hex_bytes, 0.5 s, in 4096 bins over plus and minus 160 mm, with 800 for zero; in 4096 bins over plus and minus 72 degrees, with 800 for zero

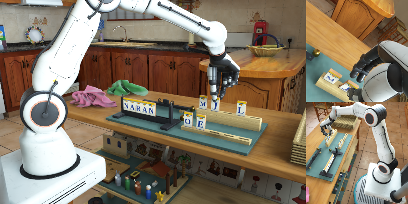R 267 296 1073, -1 100 0, 56 1 83, 23, tips 21 44 177, 33 88 178, 9 89 178, -14 57 94, -30 56 85. Camera 425, 0 29 96, 100 1 0

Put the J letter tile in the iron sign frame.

7FE80087A800800800D49800800800800800800800800800800800800800800800
